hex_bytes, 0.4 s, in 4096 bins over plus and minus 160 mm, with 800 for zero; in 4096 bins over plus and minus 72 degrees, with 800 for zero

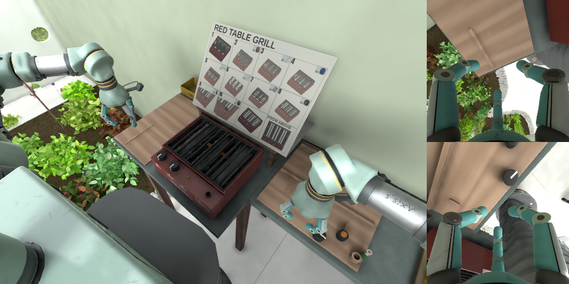R 203 594 220, -1 100 0, -56 -1 -83, 43, tips 0 -30 146, 25 15 146, -25 15 146. L -365 536 581, 0 100 0, 78 0 -62, 74, tips 0 45 147, 39 -22 146, -39 -23 146. Base. Camera 676, -5 77 64, 100 7 0

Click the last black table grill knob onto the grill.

A857C38D67FF7FA725B218008008008008008008008008007FD8097FB8008008007AA800800800800800800800800800800800800
